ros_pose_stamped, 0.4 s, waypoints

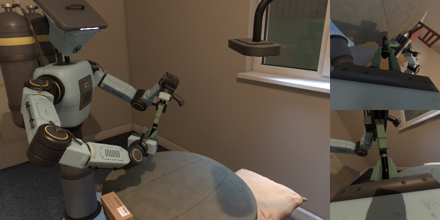R 417 -98 156, 22 97 6, 97 -21 -13, 17. L 429 -60 188, -24 -66 -72, 20 -76 62, 20. Camera 609 -1131 610, -12 94 -32, 99 12 -3
right_pose: {position: {x: 0.4167, y: -0.0977, z: 0.1559}, orientation: {x: -0.561, y: -0.393, z: -0.539, w: 0.490}}
right_gripper: {position: 0.0174}
left_pose: {position: {x: 0.4285, y: -0.0602, z: 0.1881}, orientation: {x: 0.925, y: 0.054, z: -0.149, w: 0.346}}
left_gripper: {position: 0.0204}

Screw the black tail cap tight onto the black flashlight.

right_pose: {position: {x: 0.4164, y: -0.0975, z: 0.1562}, orientation: {x: -0.561, y: -0.392, z: -0.539, w: 0.491}}
right_gripper: {position: 0.0003}
left_pose: {position: {x: 0.4287, y: -0.0604, z: 0.1880}, orientation: {x: 0.921, y: -0.093, z: -0.091, w: 0.367}}
left_gripper: {position: 0.0167}
